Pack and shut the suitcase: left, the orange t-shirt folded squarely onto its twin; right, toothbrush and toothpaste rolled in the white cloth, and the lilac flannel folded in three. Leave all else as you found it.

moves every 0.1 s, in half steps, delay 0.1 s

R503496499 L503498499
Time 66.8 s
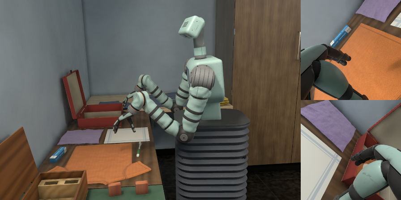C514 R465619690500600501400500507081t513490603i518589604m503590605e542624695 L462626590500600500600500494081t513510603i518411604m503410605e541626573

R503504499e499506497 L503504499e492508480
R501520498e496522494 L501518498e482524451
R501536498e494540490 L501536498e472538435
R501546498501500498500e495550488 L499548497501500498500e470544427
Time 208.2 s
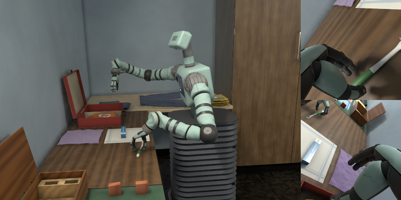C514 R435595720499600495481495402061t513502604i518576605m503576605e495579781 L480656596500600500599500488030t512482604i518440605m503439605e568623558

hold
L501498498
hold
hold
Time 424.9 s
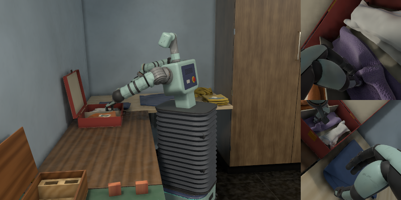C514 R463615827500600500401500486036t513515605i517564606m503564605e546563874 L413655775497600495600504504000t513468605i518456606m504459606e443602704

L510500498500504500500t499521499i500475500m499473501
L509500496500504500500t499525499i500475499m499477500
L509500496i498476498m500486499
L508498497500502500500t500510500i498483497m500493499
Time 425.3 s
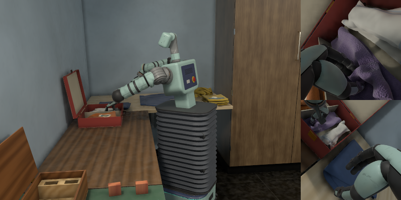C514 R463615827500600500401500486036t513515605i517564606m503564605e546563874 L415656775496600495600504501037t513485604i519437606m503435606e443602703

L507498499500504500500i498488498
L508496497500504500500i500498500
L510496498500504500500i501505502
L510498498500504500500i501507502
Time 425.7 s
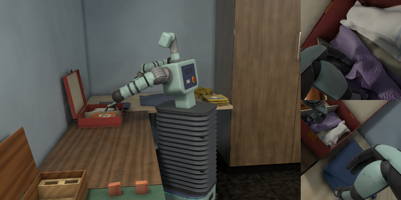C514 R463615827500600500401500486036t513515605i517564606m503564605e546563874 L416656775496600495600504499050t513490604i517423603m503431605e443602702

L508498497
L508498497500502500500i500503500
L508498497500504500500
L508498497500504500500
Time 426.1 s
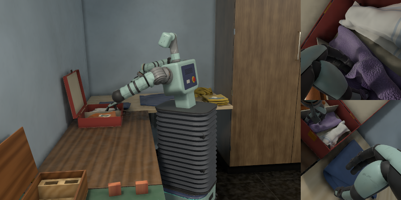C514 R463615827500600500401500486036t513515605i517564606m503564605e546563874 L418656775496600495600504496047t513490605i518430605m503431605e443602701

L508498497500504500500
hold
L504498497t499502500
hold
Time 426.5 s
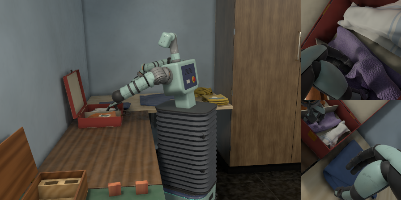C514 R463615827500600500401500486036t513515605i517564606m503564605e546563874 L419656774496600495600503494046t513490605i518431605m503431605e443602700

hold
L501488498500498500500
L501480498t499502500
L502470501501498498500t500501500
L502464501500496496500t500499500
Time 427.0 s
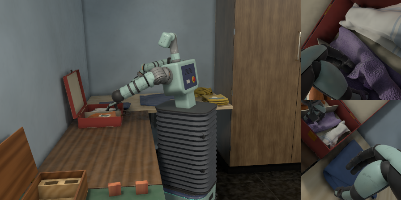C514 R463615827500600500401500486036t513515605i517564606m503564605e546563874 L419654774496600495600503495048t512491605i518431605m503431605e443602700

L503460504501494494500
L504458504503492490500
L508460506504490488500
L509464509503490490500
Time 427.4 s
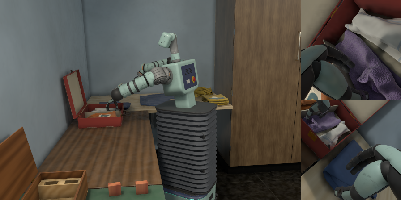C514 R463615827500600500401500486036t513515605i517564606m503564605e546563874 L419645775503600497600497500047t512491605i518431605m503431605e441597702

L510472507502492492500
L508478506503496495500
L505486503502498496500
hold
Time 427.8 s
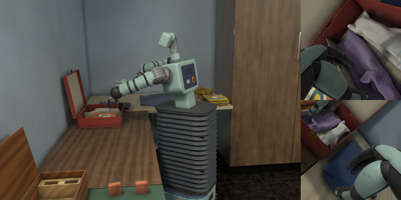C514 R463615827500600500401500486036t513515605i517564606m503564605e546563874 L421640777508600499600492505047t512491605i518431605m503431605e440595703

hold
hold
L499504497501502503500
L496514496500504504500
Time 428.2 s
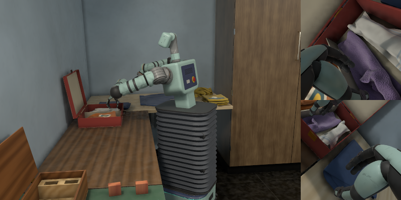C514 R463615827500600500401500486036t513515605i517564606m503564605e546563874 L421640777508600499600492505047t512491605i518431605m503431605e440596703

L490522493502506505500
L486526493503508508500
L484530492503510508500
L486528493501508507500
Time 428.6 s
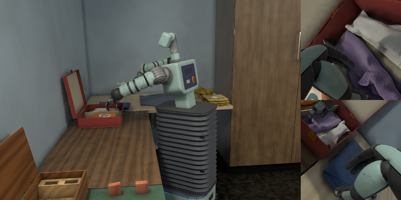C514 R463615827500600500401500486036t513515605i517564606m503564605e546563874 L418647776504600500600496499047t512491605i518431605m503431605e441599700

L490522493501506507500
L494516495502506505500
L497512496
L498508499
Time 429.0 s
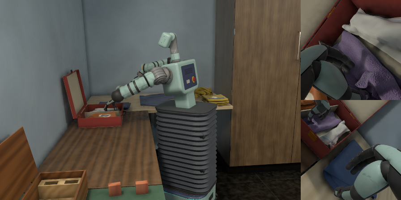C514 R463615827500600500401500486036t513515605i517564606m503564605e546563874 L416651775500600500600500495047t512491605i518431605m503431605e442601699

L500508500500498500500
L502510501
L501510503500496500500
L501510503e499502511
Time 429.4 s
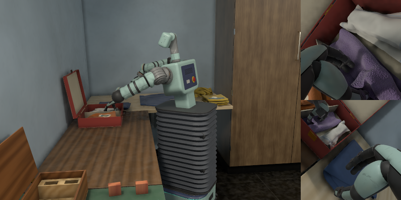C514 R463615827500600500401500486036t513515605i517564606m503564605e546563874 L415654775500600500600500497047t512491605i518431605m503431605e443602700

L501508503501498503500e500500509
L502504501502498501500
L503502499500498500500
hold
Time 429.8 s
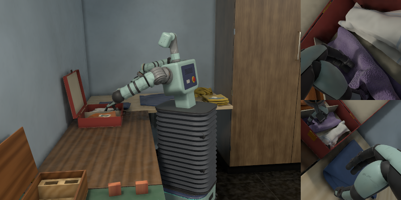C514 R463615827500600500401500486036t513515605i517564606m503564605e546563874 L415656776500600500600500498047t512491605i518431605m503430605e443602700

Lt501500500
hold
Lt501503500i500497500m500498500
L504500497501502498500t501510500i500491500m500491500
L504500497501504498500t501517499i500487500m500483499
L504500496500504500500t501523497i500485500m501475499
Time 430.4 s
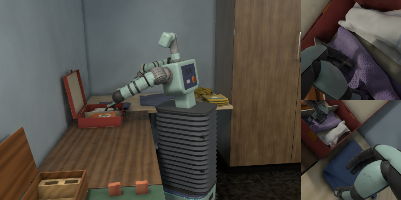C514 R463615827500600500401500486036t513515605i517564606m503564605e546563874 L415656776500600500600500498051t513493605i518428605m503429605e443603700

L506500496500504500500t501520495i500487499m501476498
L506500496500504500500t500507498i500489497m501481497
L506500496500504500500t499498501i500493497
L506498496500504500500m500497499
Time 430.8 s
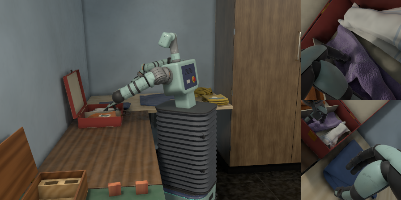C514 R463615827500600500401500486036t513515605i517564606m503564605e546563874 L416656775499600500600501495081t514516601i518411604m504403604e443603699

L506496496500504500500m499508502
L506498496500506500500t499497501m499511503
L506498496i500499500
L506498496500504500500i500501500m500505501
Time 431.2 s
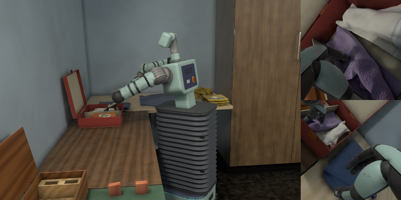C514 R463615827500600500401500486036t513515605i517564606m503564605e546563874 L417656775499600500600501491081t513511603i518410604m503406604e443602698

L506498496500504500500m500504501
L506500496500504500500m500504501
L506500496501504503500m500504501
L509500496501504503500
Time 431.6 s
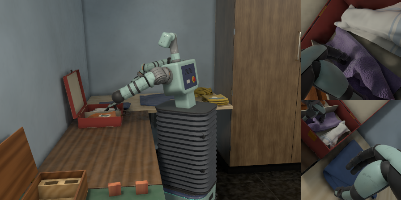C514 R463615827500600500401500486036t513515605i517564606m503564605e546563874 L418656775499600500599501488081t514509604i518411604m503409605e443602697

L509500496500504500500
Lt498502499m500502500
hold
Lt497502499
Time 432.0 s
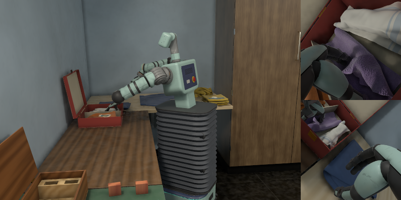C514 R463615827500600500401500486036t513515605i517564606m503564605e546563874 L419656774499600501599502486081t514509604i518411604m503411605e443602696

Lt497502499
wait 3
Lm500502501
Lt499500500
Lt500499500
hold
Lt500499500
Lt500498500
hold
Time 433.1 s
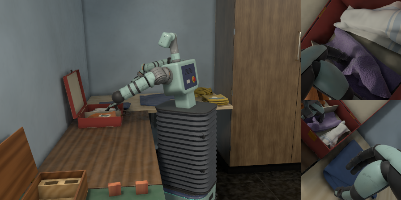C514 R463615827500600500401500486036t513515605i517564606m503564605e546563874 L419656774498600501599502486081t513508603i518411604m503410605e443602696

Lt500497500
Lt500497501
Lt501496501
Lt501495501
Lt501495501m500502500
Lt500497500
Lt500499500
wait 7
Lm500502501
hold
hold
hold
Lt501499500
hold
hold
hold
hold
hold
L498494499500502500500t500496502i500504501m500503500
L496490500500504500500t499487503i500513502m500508500
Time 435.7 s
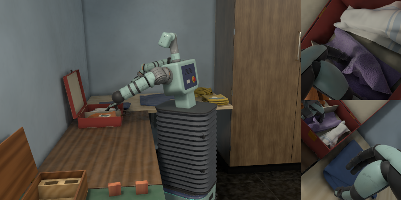C514 R463615827500600500401500486036t513515605i517564606m503564605e546563874 L419656774498600500599502485081t514506603i518411604m504410605e443602695

L496488500500504500500t499485502i500517502m500511500
L496486500t499488500i500514501m500511500
L496490498500502500500i500509500m500512500
L496494498t500502499i500503500m500510500
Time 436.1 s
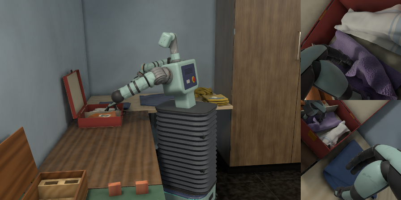C514 R463615827500600500401500486036t513515605i517564606m503564605e546563874 L418654774498600500599502483054t513491605i518428606m504422605e443601695

L496496500500502500500t500500499i500502500m500505500
Lt500497500i500502500
L498498499500502500500t501483498i500510499m500504499
L496498500500504500500t500496500i500502499m500502499
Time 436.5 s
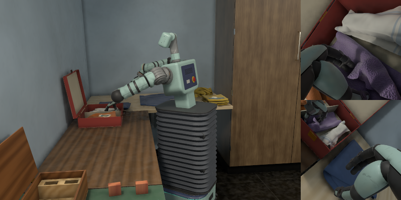C514 R463615827500600500401500486036t513515605i517564606m503564605e546563874 L417654774498600500598502481047t513490604i517431606m504429605e442600695

L496496500t500503500i500498500m500501500
L496496498500502500500
L496496498
L496498500500502500500
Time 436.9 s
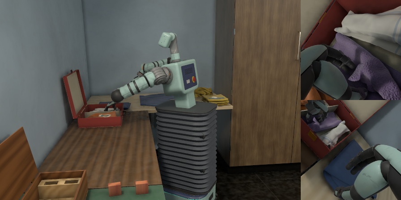C514 R463615827500600500401500486036t513515605i517564606m503564605e546563874 L415654774498600500598502479045t513489604i518431606m504431605e442600695

L496498500
L497496501500502500500
L500496500
hold
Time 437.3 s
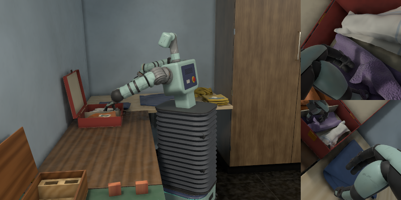C514 R463615827500600500401500486036t513515605i517564606m503564605e546563874 L414654774498600500598501478047t513490604i518431606m504431605e442600695

L501498498500498500500
L501498498500496500500
L502498501500496500500
L502498501500496500500
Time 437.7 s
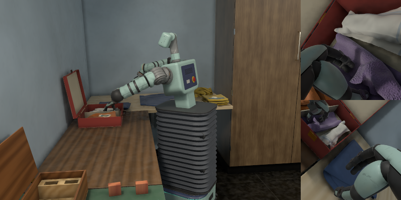C514 R463615827500600500401500486036t513515605i517564606m503564605e546563874 L414654774499600500598501479047t513490604i518431606m504431605e442600695

L502498501500496500500
L502498501500496500500
hold
hold
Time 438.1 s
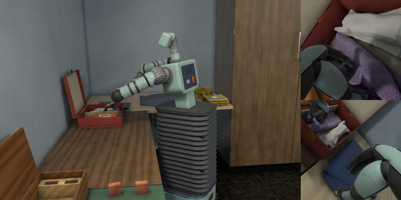C514 R463615827500600500401500486036t513515605i517564606m503564605e546563874 L414655775499600500598501482047t513490604i518431606m504431605e442600696

L501498498502496501500
L501498498502492501500
L503498499500492500500
L504498502500494500500
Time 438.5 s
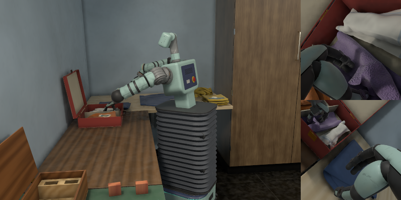C514 R463615827500600500401500486036t513515605i517564606m503564605e546563874 L414655775499600501599501487047t513490604i518431606m504431605e443601697

L502496501500494500500
L502496501499494502500
L502498501499494502500
L502498501500494500500
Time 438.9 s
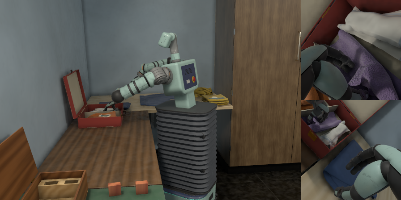C514 R463615827500600500401500486036t513515605i517564606m503564605e546563874 L414655775498600500600502491047t513490604i518431606m504431605e443602698

L502496501500494500500
L502496501500492500500
L501496503500492500500
L501496503502494501500
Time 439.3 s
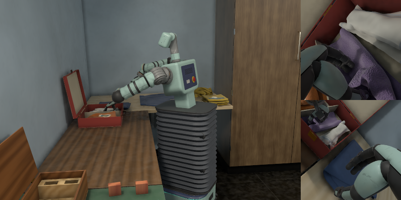C514 R463615827500600500401500486036t513515605i517564606m503564605e546563874 L414655776498600500600502497047t513490604i518431606m504431605e443603700

L502498501502494501500
L502498501500494500500
L502496501500494500500
L502496501500494500500
